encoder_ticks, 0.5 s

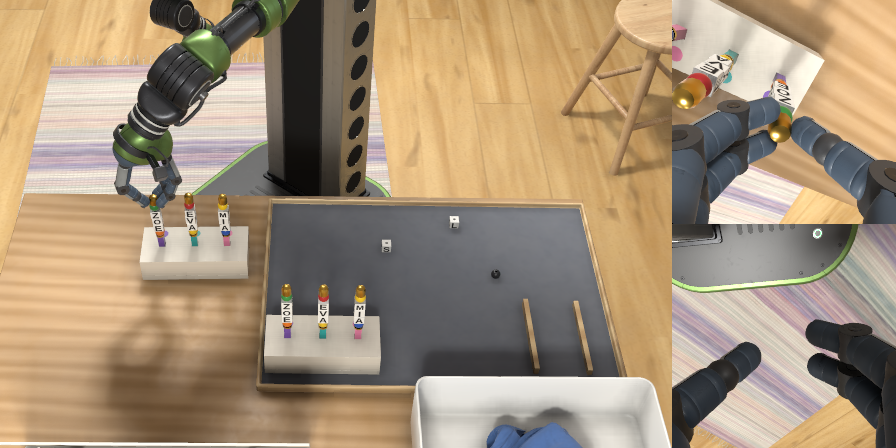R joints -20 -12 37 14 -63 10, 73 -199 641, 0 -1 -100, 100 0 0, 27, tips 0 -23 145, 12 22 147, -12 22 147. L joints 10 20 74 27 -63 136, 643 278 985, 0 0 -100, 88 -47 0, 7, tips 0 13 146, 12 -11 147, -12 -11 147. Torso joints 819. Base. Camera 1330 1181 2102, -54 -42 -73, -63 78 2
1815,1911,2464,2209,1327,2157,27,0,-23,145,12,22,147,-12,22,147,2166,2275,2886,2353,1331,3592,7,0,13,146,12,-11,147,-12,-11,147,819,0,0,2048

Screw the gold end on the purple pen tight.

1815,1911,2464,2209,1327,2157,27,0,-23,146,12,21,147,-12,21,147,2175,2285,2871,2403,1282,3486,0,0,6,143,12,-6,145,-12,-6,145,819,0,0,2048
